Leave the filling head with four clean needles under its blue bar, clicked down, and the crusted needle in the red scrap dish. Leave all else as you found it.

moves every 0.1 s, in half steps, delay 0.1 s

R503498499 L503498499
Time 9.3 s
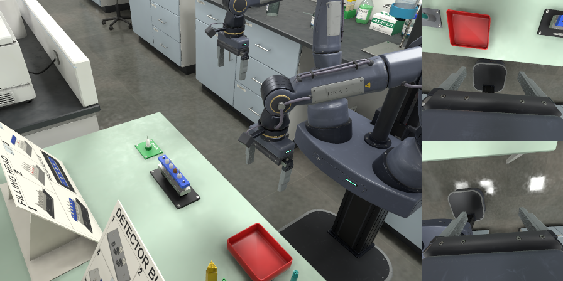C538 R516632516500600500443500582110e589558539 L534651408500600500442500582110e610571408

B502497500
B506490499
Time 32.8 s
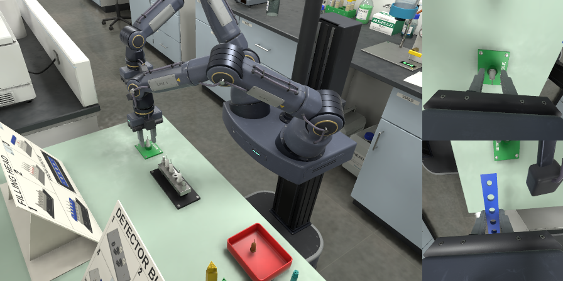C538 R433667527500600500417500444025e486569570 L444690488500600500583500556034e509599459

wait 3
L504498497
hold
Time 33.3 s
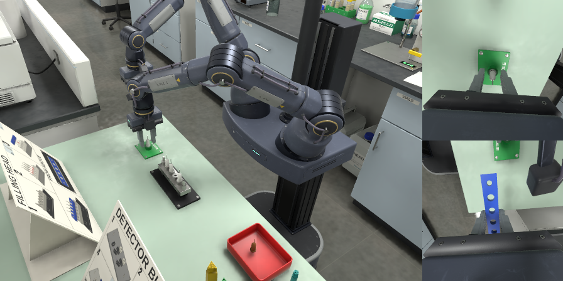C538 R433667527500600500417500444025e486569570 L444690488500600500583500556034e509599459

hold
hold
L503498499500500500466
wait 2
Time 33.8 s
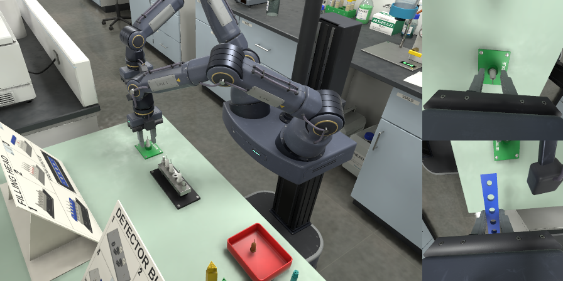C538 R433667527500600500417500444025e486569570 L444690488500600500583500556034e509599458

hold
hold
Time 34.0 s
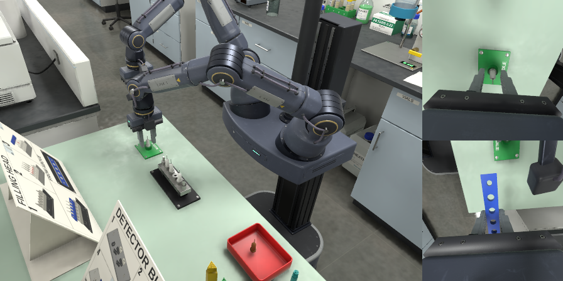C538 R433667527500600500417500444025e486569570 L444690488500600500583500556027e509599458

hold
hold
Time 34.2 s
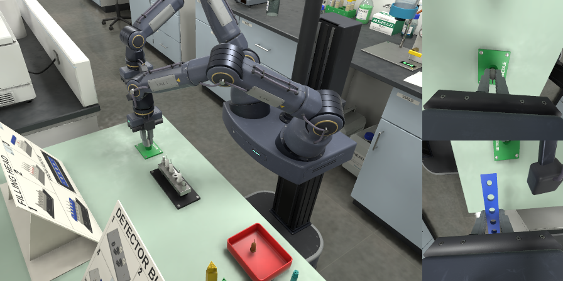C538 R433667527500600500417500444025e486569570 L444690488500600500583500556011e509599458

hold
L503490499
L503478499
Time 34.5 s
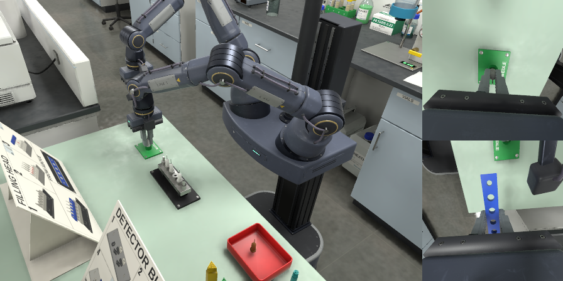C538 R433667527500600500417500444025e486569570 L444690488500600500583500556011e509599458

L505460498
L507440495
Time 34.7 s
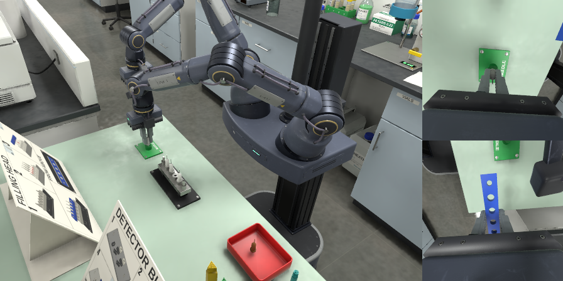C538 R433667527500600500417500444025e486569570 L444687488500600500583500556011e510598458

L515426479
L530426455
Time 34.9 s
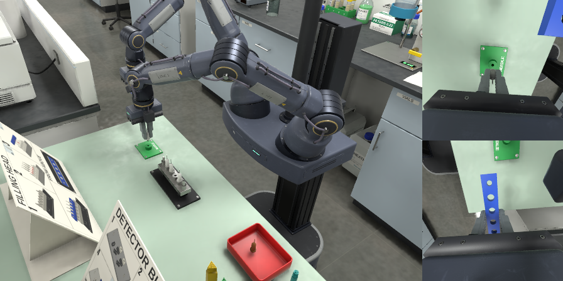C538 R433667527500600500417500444025e486569570 L445680487500600500583500556011e511595458

L543436432
L552446419
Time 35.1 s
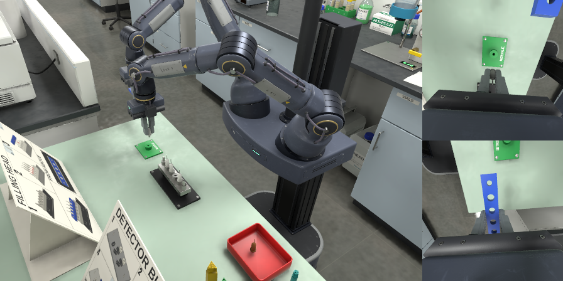C538 R433667527500600500417500444025e486569570 L448672481500600500583500556011e516589454

L557456415
L559464411
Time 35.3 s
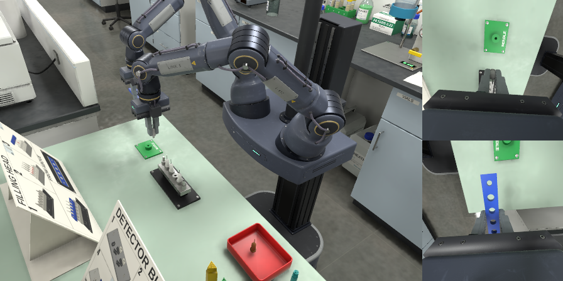C538 R433667527500600500417500444025e486569570 L456666469500600500583500556011e525580444

L558474408
L559484406
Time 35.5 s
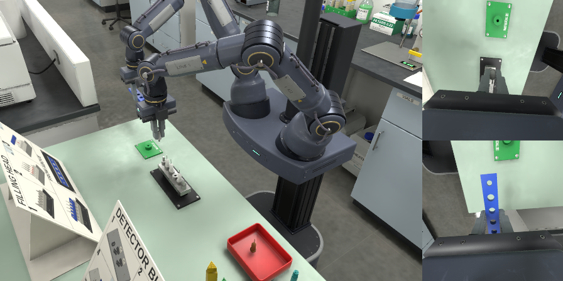C538 R433667527500600500417500444025e486569570 L460663462500600500583500556011e529578441

L557500410
L552518419
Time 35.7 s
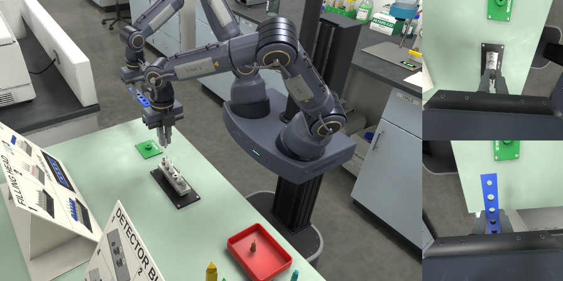C538 R433667527500600500417500444025e486569570 L466662452500600500583500556011e536574435

L541534438
L523546467e502514474
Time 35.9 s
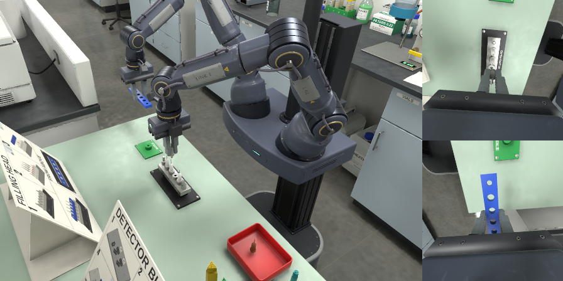C538 R433667527500600500417500444025e486569570 L471665443500600500583500556011e541573431

L509546487
L504532497
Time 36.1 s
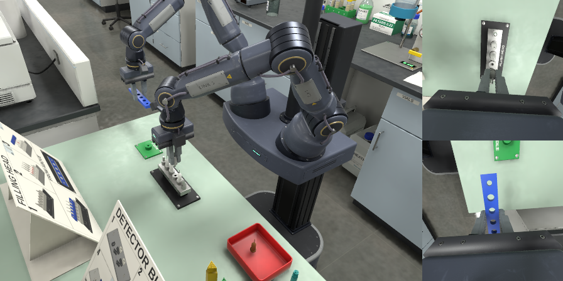C538 R433667527500600500417500444025e486569570 L473671441500600500583500556011e541574428

L503516499
L503506499
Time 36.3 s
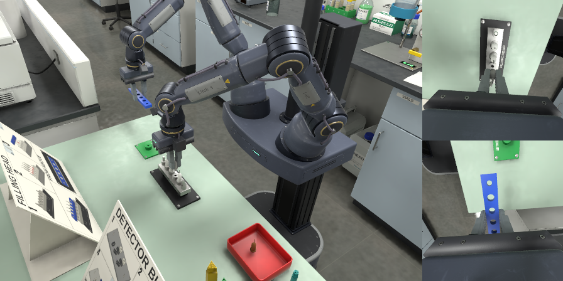C538 R433667527500600500417500444025e486569570 L473674440500600500583500556011e540576427

hold
hold
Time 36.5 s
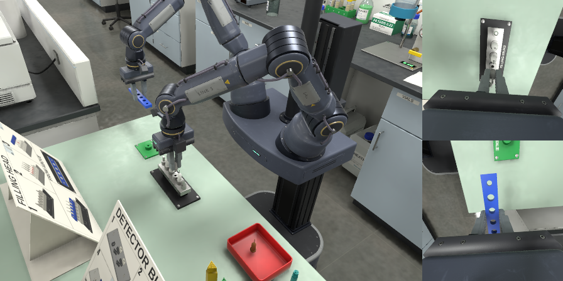C538 R433667527500600500417500444025e486569570 L473674440500600500583500556011e540576427

hold
L502504501
L502512501
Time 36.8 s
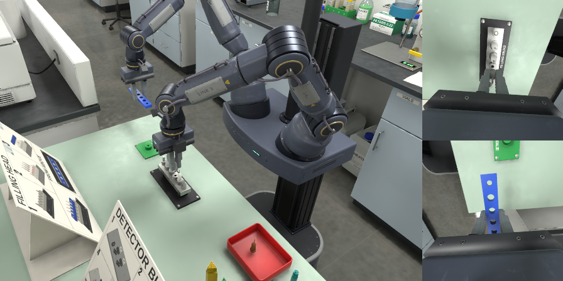C538 R433667527500600500417500444025e486569570 L473675440500600500583500556011e539576427

L502516501
L502516501
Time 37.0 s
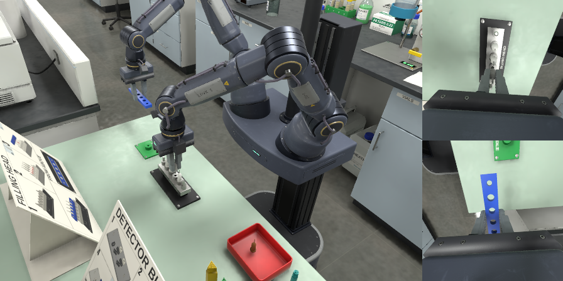C538 R433667527500600500417500444025e486569570 L473676440500600500583500556011e539576427

L502514501
L502512501
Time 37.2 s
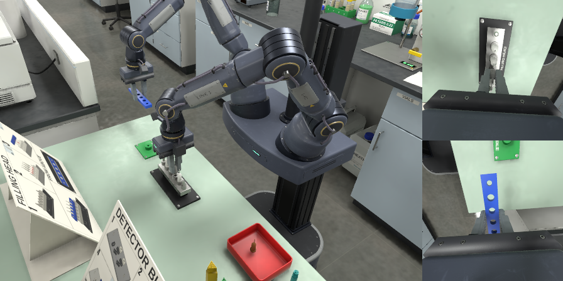C538 R433667527500600500417500444025e486569570 L473678441500600500583500556011e538577427

L504512500
L503510499
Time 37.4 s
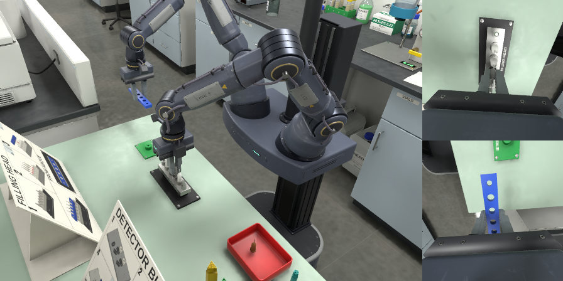C538 R433667527500600500417500444025e486569570 L473680441500600500583500556011e537578427

L502506501
hold
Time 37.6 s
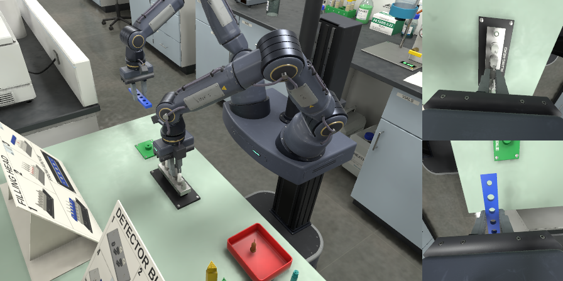C538 R433667527500600500417500444025e486569570 L473681441500600500583500556011e537578427

hold
hold
L503498499502500501523
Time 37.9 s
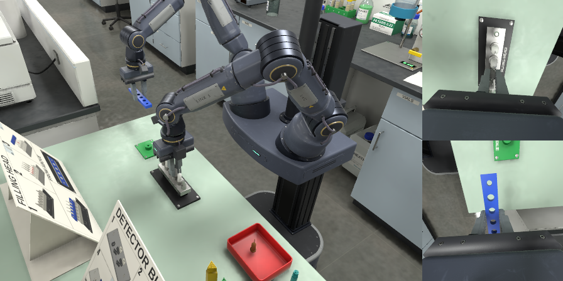C538 R433667527500600500417500444025e486569570 L473681441500600500583500556011e537578427

hold
hold
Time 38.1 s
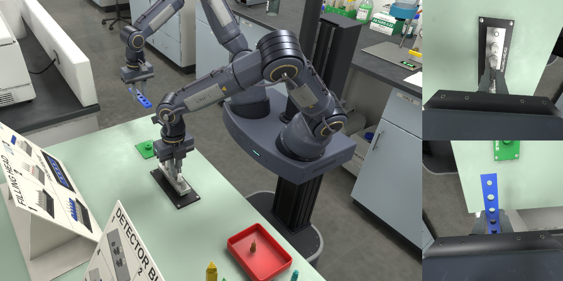C538 R433667527500600500417500444025e486569570 L473681440500600500583500556014e537578427

hold
hold
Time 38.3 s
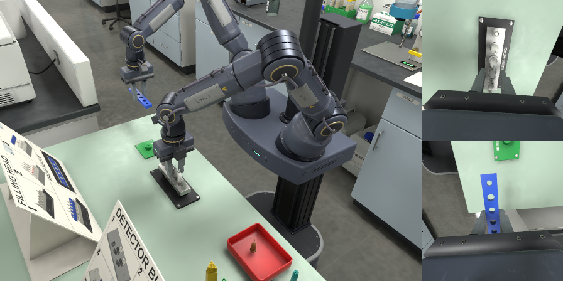C538 R433667527500600500417500444025e486569570 L473681440500600500583500556034e537578427

hold
R506498492 L502492501
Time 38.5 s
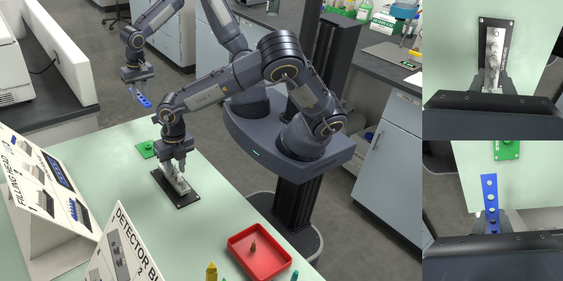C538 R433667527500600500417500444025e486569570 L473681440500600500583500556034e537578427

R514498478 L502478501
R524496454 L503454499
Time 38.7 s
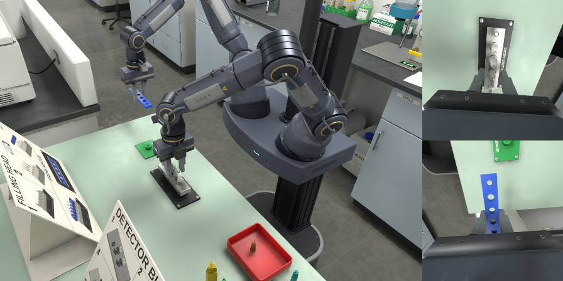C538 R434667525500600500417500444025e486569569 L473679441500600500583500556034e538577427

R535496426 L505430498
R544496408 L522426489
